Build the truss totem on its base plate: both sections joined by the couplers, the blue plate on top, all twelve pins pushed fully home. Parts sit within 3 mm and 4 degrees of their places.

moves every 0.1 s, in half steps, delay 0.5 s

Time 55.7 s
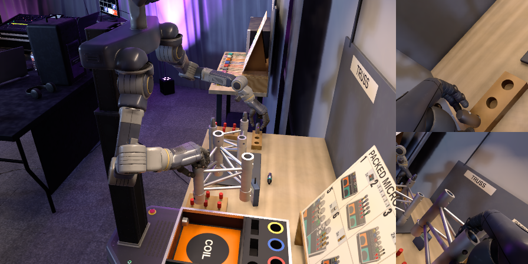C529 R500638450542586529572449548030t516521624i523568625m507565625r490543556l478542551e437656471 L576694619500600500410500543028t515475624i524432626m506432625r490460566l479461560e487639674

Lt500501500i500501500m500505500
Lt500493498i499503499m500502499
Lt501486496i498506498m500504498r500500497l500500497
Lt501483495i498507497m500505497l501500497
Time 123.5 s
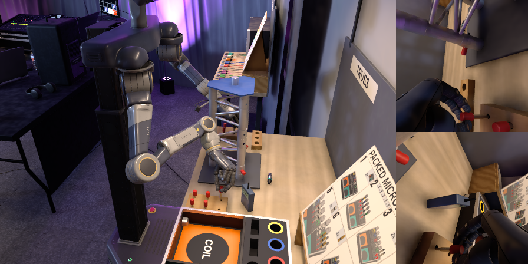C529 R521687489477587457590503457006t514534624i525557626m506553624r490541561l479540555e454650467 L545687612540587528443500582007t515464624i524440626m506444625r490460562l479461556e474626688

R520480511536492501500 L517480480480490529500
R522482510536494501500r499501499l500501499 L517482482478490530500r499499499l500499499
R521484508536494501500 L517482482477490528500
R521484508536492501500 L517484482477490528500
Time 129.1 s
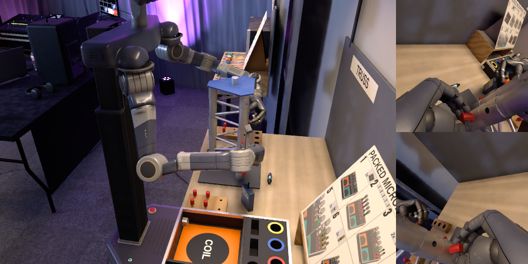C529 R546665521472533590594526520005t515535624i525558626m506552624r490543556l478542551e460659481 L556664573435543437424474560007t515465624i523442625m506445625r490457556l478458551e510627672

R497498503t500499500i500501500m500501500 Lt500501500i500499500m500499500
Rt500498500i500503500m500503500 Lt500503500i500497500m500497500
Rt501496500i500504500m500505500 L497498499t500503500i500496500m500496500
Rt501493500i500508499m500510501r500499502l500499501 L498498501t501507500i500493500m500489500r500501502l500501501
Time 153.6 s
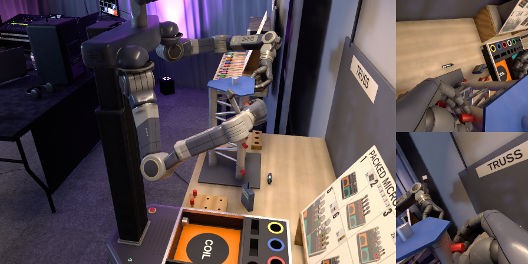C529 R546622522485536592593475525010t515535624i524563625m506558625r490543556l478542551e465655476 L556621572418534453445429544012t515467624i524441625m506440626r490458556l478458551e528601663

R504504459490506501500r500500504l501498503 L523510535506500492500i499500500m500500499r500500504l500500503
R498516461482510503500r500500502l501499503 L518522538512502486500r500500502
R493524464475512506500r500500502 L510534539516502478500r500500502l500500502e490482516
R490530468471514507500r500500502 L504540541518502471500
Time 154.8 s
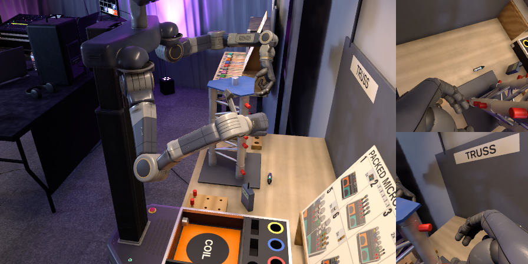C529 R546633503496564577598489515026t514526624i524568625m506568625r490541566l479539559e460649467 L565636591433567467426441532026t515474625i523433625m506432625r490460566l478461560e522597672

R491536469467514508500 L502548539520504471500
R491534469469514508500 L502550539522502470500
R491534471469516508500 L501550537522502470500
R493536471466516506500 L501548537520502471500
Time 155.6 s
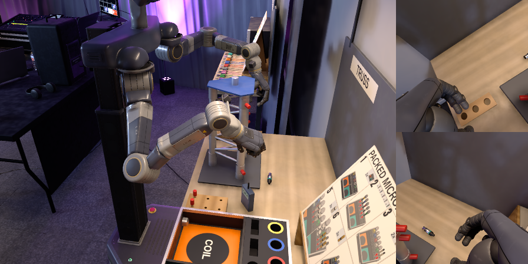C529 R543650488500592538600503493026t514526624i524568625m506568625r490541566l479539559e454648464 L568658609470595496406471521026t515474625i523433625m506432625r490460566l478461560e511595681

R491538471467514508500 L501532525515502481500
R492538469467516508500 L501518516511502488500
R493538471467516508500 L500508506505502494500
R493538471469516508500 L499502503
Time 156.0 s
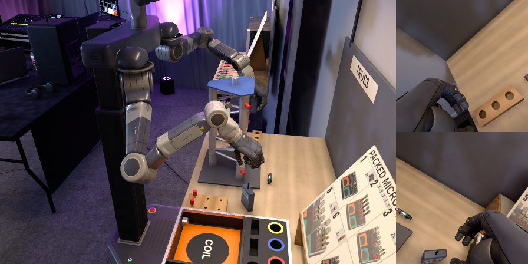C529 R541658480497599515598506480026t514526624i524568625m506568625r490541566l479539559e452647464 L570669618491599511402489519026t515474625i523433625m506432625r490460566l478461560e507599684

R493538471470514505500
R494534475472512504500
R496524480478510505500
R496514489486506502500
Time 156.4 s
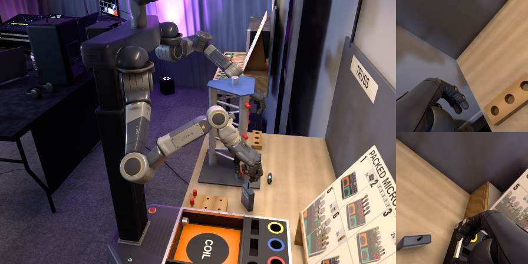C529 R540667473492599490594505467026t514526624i524568625m506568625r490541566l479539559e452648464 L571676623504598520402500520026t515474625i523433625m506432625r490460566l478461560e505603685

R496506495492502502500
hold
R497500499500500500500
hold
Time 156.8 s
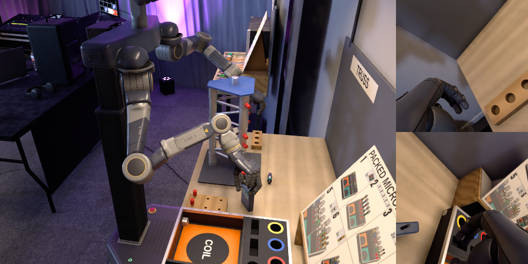C529 R539675466485594471590501457026t514526624i524568625m506568625r490541566l479539559e453649465 L571676624504598520402500520026t515474625i523433625m506432625r490460566l478461560e504603685

B499500500
R498498501 B492499500
B479498501
B465497502
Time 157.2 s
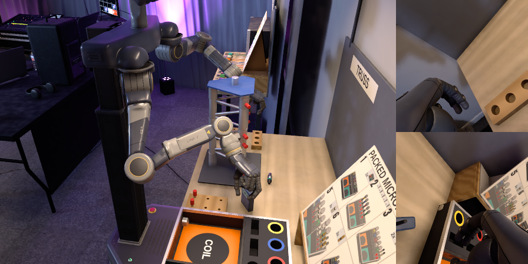C529 R538676465483593466590500455026t514526624i524568625m506568625r490541566l479539559e453649465 L571676624504598520402500520026t515474625i523433625m506432625r490460566l478461560e504603685

B453496502
B445494502
B442494502
B443494503
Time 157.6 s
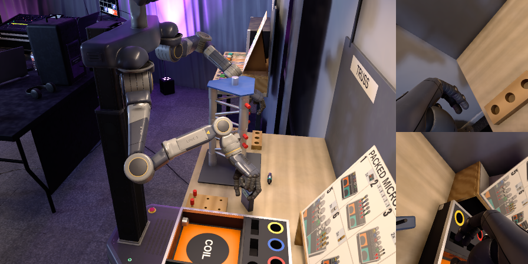C529 R537677465483593467590500455026t514526624i524568625m506568625r490541566l479539559e449649466 L569677624504598520402499520026t515474625i523433625m506432625r490460566l478461560e500603685

B448495502
B457496502
B468497501
B482498501
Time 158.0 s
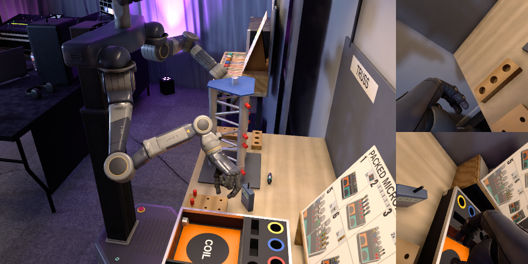C529 R515676468484593466590500456026t514526624i524568625m506568625r490541566l479539559e426649468 L546676627504598520402500520026t515474625i523433625m506432625r490460566l478461560e476603688

L504502499
hold
hold
hold
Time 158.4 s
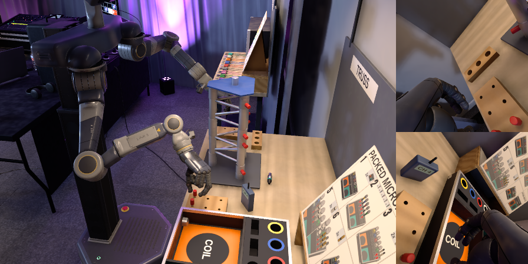C529 R494676470484593467590500457026t514526624i524568625m506568625r490541566l479539559e408649470 L524676629504598520402500519026t515474625i523433625m506432625r490460566l478461560e456603690

hold
hold
hold
hold
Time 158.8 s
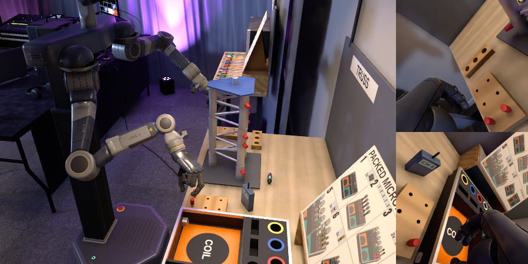C529 R493676471484593466590500457026t514526624i524568625m506568625r490541566l479539559e407649470 L523676630504598520402500519026t515474625i523433625m506432625r490460566l478461560e455604690

hold
hold
R498508509 L496510501
R499520519 L496522501
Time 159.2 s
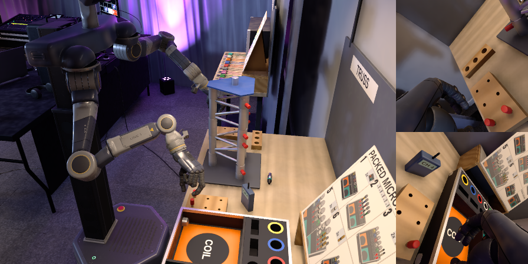C529 R492676471484593466590500457026t514526624i524568625m506568625r490541566l479539559e406649470 L522676630504598520402500519026t515474625i523433625m506432625r490460566l478461560e455603690

R503538530 L499540502
R505550538 L499554502
R506556536 L498558501e502536491
R504554528 L498552501e503532489
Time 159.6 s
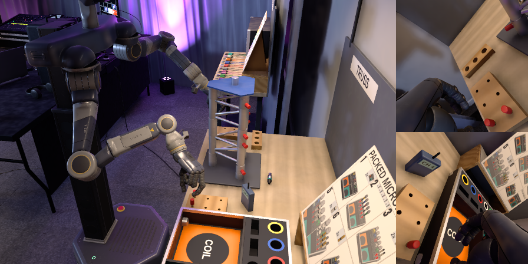C529 R492676471484593466590500457026t514526624i524568625m506568625r490541566l479539559e407649470 L522676630504598520402500519026t515474625i523433625m506432625r490460566l478461560e455604690

R501544516 L498542501e500528492
R498534507 L498530501e502522491
R498524501 L498520501e503512495
R498514501 L498512499e503510495
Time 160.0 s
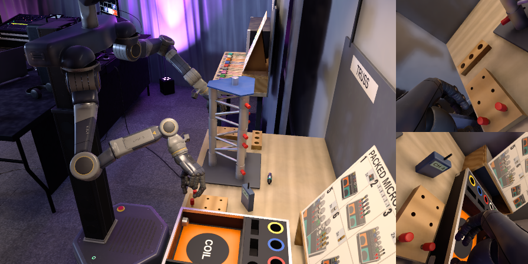C529 R493685478484593466590500457026t514526624i524568625m506568625r490541566l479539559e407654475 L522686630504598520402500519026t515474625i523433625m506432625r490460566l478461560e455611689

R498506501
hold
hold
R498498499
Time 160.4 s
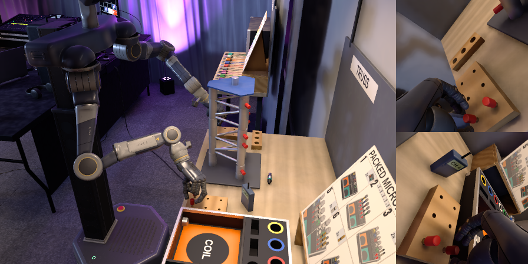C529 R494695481484593466590500457026t514526624i524568625m506568625r490541566l479539559e406656478 L522695630504598520402500519026t515474625i523433625m506432625r490460566l478461560e454616687

Lt500495500i500504500m500504500
L498500501t500494500i500505500
L498500501502500499500i500505500m500504500
L498500501t500495500i500505500m500504500
Lt500495500i500505500m500504500
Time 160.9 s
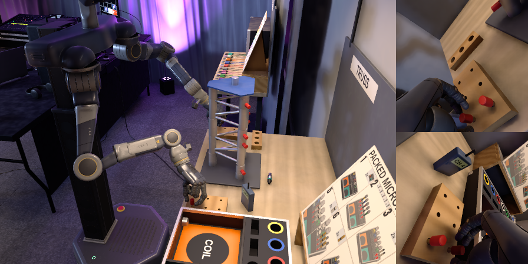C529 R494696481484593466590500457026t514526624i524568625m506568625r490541566l479539559e406656478 L522696630504598520402500519026t515474625i523433625m506432625r490460566l478461560e454617687

Lt500495500i500505500m500504500
Lt500499500m500504500
Li500501499m500504500
Lm500505500
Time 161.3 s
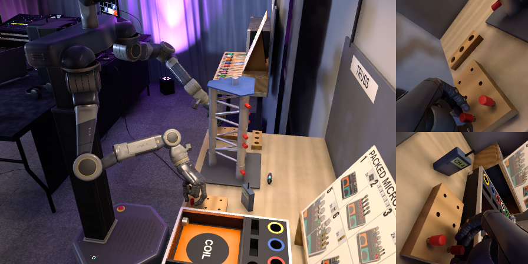C529 R494696481484593466590500457026t514526624i524568625m506568625r490541566l479539559e406656478 L522696630504598521402500519013t515467625i523439626m506438625r490460566l478461560e454617687

Lm500505500
L498498501t501496499i500501500m500500499
L498490501t501491498i499503500m500501499r500500499l501500499
L498478499t501489497i499505499m500502498r500500497l501500497
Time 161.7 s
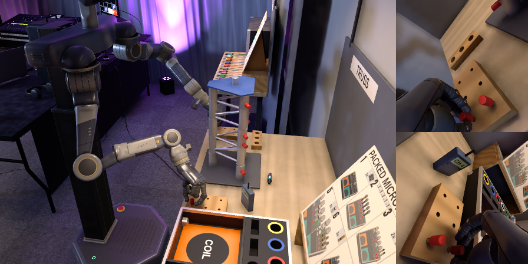C529 R494696481484593466590500457026t514526624i524568625m506568625r490541566l479539559e406656478 L522696630504598521402500519010t514467625i524441626m506442625r490460566l478461560e454617687

L497460497499500498500t500491497
L495446491498500494500i499507497m499504498r500500497l501500497
L488442481498500486500i499507498r500500497l501499497e490492507
L480444466496500478500t501491498e483506507
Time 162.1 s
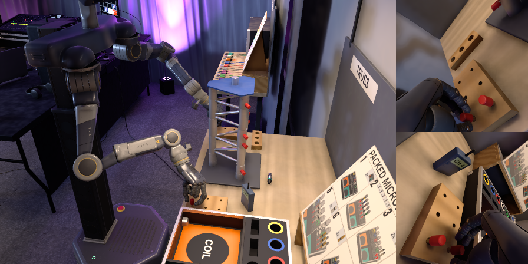C529 R494696481484593466590500457026t514526624i524568625m506568625r490541566l479539559e406656478 L522695630504598521402500519008t515465625i524441626m507443625r490460566l479461560e454616687

L474446453493502471500m500503499r499500497l500500498
L470448446492502467500t502490497r499500497l500500498
L469450443492502465500t502489496i498508497m500504498l500500498
L471450442491502463500r500499498l500499498e487554483
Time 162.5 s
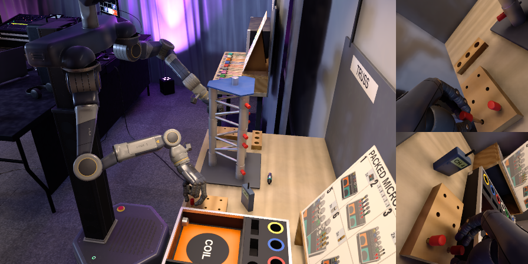C529 R494696481484593466590500457026t514526624i524568625m506568625r490541566l479539559e406656478 L521685628509598520402505519006t514464624i524441625m506445624r491460562l479461556e453613689

L470450442491502463500r500499498e494552479
L469450443491502463500m500503499l500499499e498550473
L469450443491502463500e503550466
L470452442491502463500r500498499l500499499e512548461
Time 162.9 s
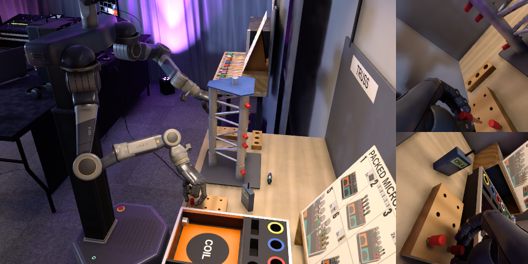C529 R494696481484593466590500457026t514526624i524568625m506568625r490541566l479539559e406655478 L516674617532594514406529519006t514464624i524441626m506445625r490460558l479460553e447622689

L470452442493502462500
L470452442493502462500
L471452444491502463500
L473452443491502463500
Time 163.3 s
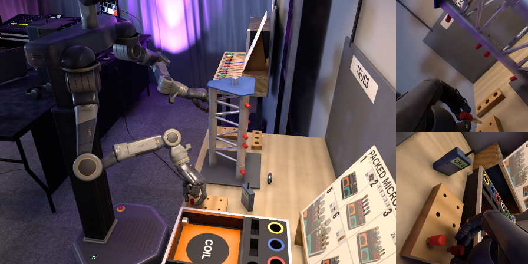C529 R494696481484593466590500457026t514526624i524568625m506568625r490541566l479539559e406656478 L511662604557582507419555517006t514464624i524441626m506445624r490459557l478459551e447633683

L473452443491502463500
L471452444491502463500
L471452444493502462500
L473452443493502462500
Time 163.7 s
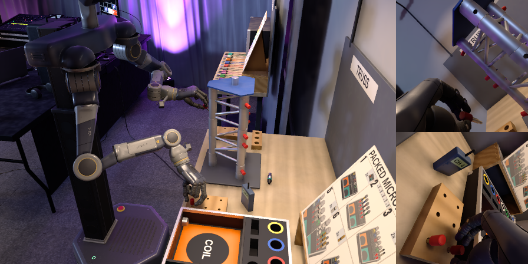C529 R494696481484593467590500457026t514526624i524568625m506568625r490541566l479539559e406656478 L505651591578563502437577514006t514464624i524441626m506445625r490457556l478459551e450643673

L473454443491502463500
L473454443491502463500
L475454445491504463500
L479456448492504467500
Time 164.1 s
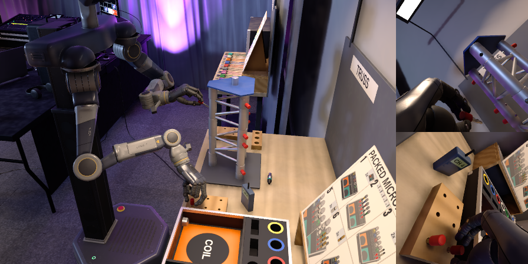C529 R494696481484593466590500457026t514526624i524568625m506568625r490541566l479539559e406656478 L499638576593536497464593509006t514464624i524441626m506445625r490457556l478459551e453651660

L487466456494502473500
L497476468496502478500
L503486482
L507492494499500496500
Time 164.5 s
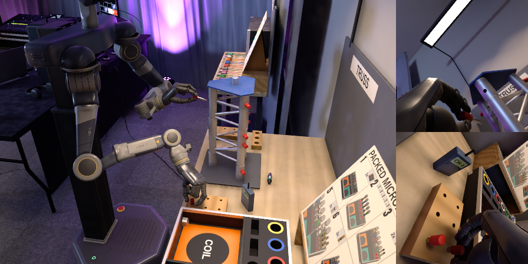C529 R494696481484593467590500457026t514526624i524568625m506568625r490541566l479539559e406656478 L495629565599513494488599503006t514464624i524441626m506445625r490457556l478459551e453658647

hold
hold
L499500502
Lt502489497i498509497
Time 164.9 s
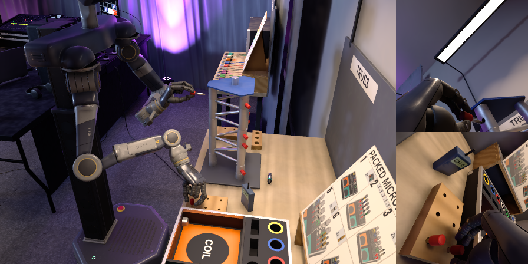C529 R494696480484593467590500457026t514526624i524568625m506568625r490541566l479539559e406656478 L494622557600497493503600500006t514464624i524441626m506445625r490457556l478459551e454659639

hold
hold
L501500504499502496500
L504500507498502492500
L507500508498502492500
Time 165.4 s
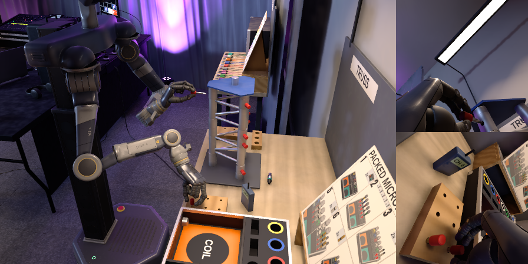C529 R494696481484593467590500457026t514526624i524568625m506568625r490541566l479539559e406656478 L494622557600497493503600500006t514464624i524441626m506445625r490457556l478459551e454659639

L507500504
L509500502498500499500
L508500500
L508498500
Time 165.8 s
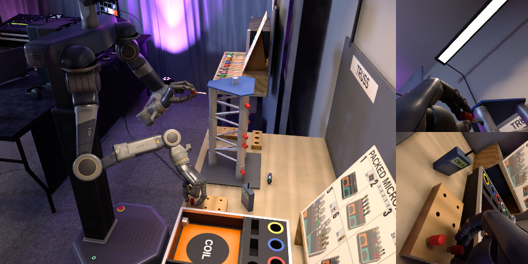C529 R494696481484593467590500457026t514526624i524568625m506568625r490541566l479539559e406656478 L495622557600495492505600500006t514464624i524441626m506445625r490457556l478459551e455659640

L510498499
L510498499
L508500500
L508500500
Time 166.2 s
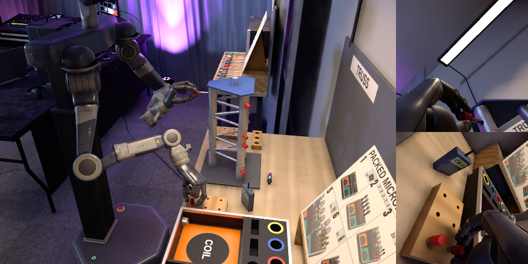C529 R494696481484593467590500457026t514526624i524568625m506568625r490541566l479539559e406656478 L497622558599492492508600498006t514464624i524441626m506445625r490457556l478459551e456658640

L508498500
L508498500
L510500499
L510500499
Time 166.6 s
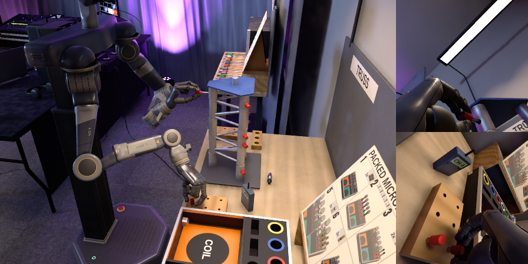C529 R494696481484593467590500457026t514526624i524568625m506568625r490541566l479539559e406656478 L500622557599492492508600498006t514464624i524441626m506445625r490457556l478459551e457658640

L508498500
L508498500
L508498500
L508498500
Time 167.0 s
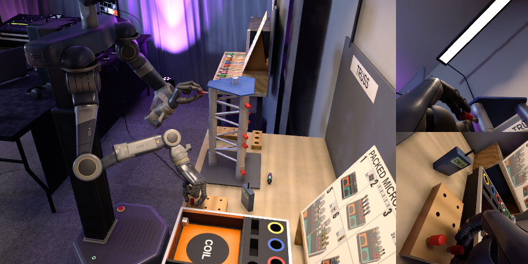C529 R494696481484593467590500457026t514526624i524568625m506568625r490541566l479539559e406656478 L502622557599492492508600498006t514464624i524441626m506445625r490457556l478459551e458657639

L509498502
L509500502
L504500501
hold
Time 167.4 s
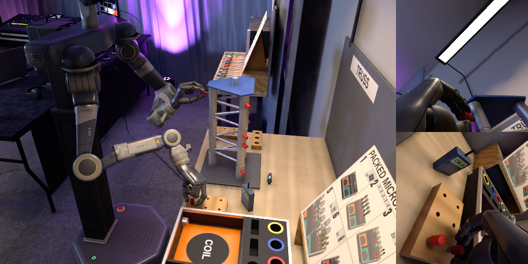C529 R494696481484593467590500457026t514526624i524568625m506568625r490541566l479539559e406656478 L504622556599492492508600498006t514464624i524441626m506445625r490457556l478459551e459657639

hold
R497498503t501504500i500495500m500496500 L501500502t502493498i499507498m500501500
R497498505498502501500 Lt501498500i500502500
Rt500504500i500495500m500496500 Lt500501500i500499500m500499500
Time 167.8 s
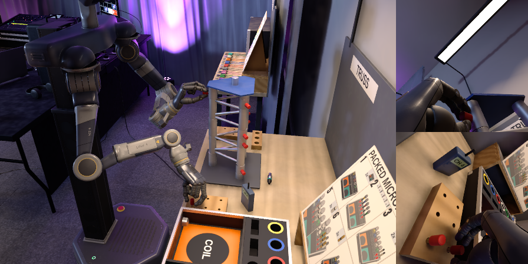C529 R494696481484593467590500457026t514526624i524568625m506568625r490541566l479539559e406656478 L507622556599492492508600498006t514464624i524441626m506445625r490457556l478459551e459656639

Rt500503500i500495500m501496500 Lt500502500i500498500m500498500
Rt500503500i500495500m501496500 Lt500503500i499497500m500496500
Rt500503500i500495500m500496500 L499498502t500504500i499496500m500494500
Rt500503500i499495500m500496500 L490498503t501510500i500492499m500490500r500502503l500501501
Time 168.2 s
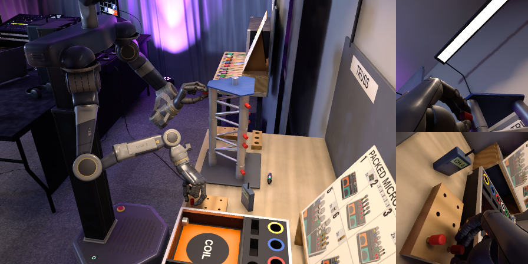C529 R494696481484593466590500456020t515529624i524564625m506565625r490541566l479539559e406656478 L507622556599492492508600498006t514464624i524441626m506445625r490457556l478459551e459656639

Rt500504500i499494500m500496500 L481500506t501510499i500494499r500502506l500502505
Rt500499500i499500499m500496500 L469502509501500502500t501505500r500501504l500501504
Rt500502499i500498499m500499500 L464504513499498504500r500500502l501501506
Rt501507498i499496499m500499499r500500499l500501499 L473514521497494511500t500499500r500500502
